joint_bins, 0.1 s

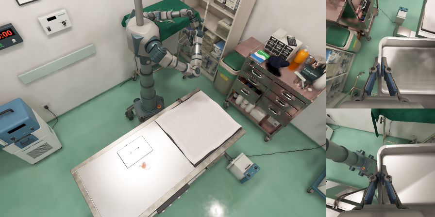R joints 50 17 -51 104 -97 96 -48, 377 43 295, -30 50 -81, 86 51 -1, 3. L joints 55 35 -48 92 -108 76 -19, 586 126 299, 28 -48 -83, -87 -50 0, 3. Torso joints 514. Base. Camera -361 -1196 1453, 22 50 -84, 92 -39 2

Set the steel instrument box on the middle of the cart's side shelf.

128 128 128 128 128 128 128 0 128 128 128 128 128 128 128 0 128 153 128 137
